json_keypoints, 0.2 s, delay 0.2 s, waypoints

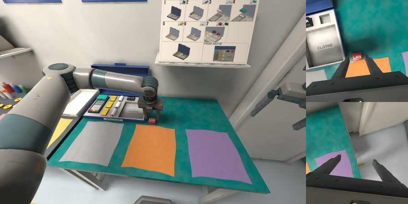R 478 -472 209, 15 -7 -99, -42 -91 0, 128. L 570 59 60, 21 -1 -98, -8 -100 0, 60. Base. Head 6 40. Camera 139 7 549, 76 8 -65, 11 -99 0
{"right": {"points": [460.3, -463.0, 327.2, 509.8, -404.8, 208.8, 447.1, -538.9, 209.1]}, "left": {"points": [544.7, 60.9, 177.2, 566.7, 19.5, 59.7, 572.8, 99.4, 60.1]}, "base": [0.0, 0.0, 0.000], "head": [0.106, 0.699]}

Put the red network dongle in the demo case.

{"right": {"points": [460.2, -462.9, 327.2, 509.9, -404.4, 208.9, 447.6, -538.7, 209.0]}, "left": {"points": [546.2, 61.4, 150.4, 568.3, 20.0, 32.9, 574.5, 99.8, 33.2]}, "base": [0.2, -0.1, 0.000], "head": [0.105, 0.697]}
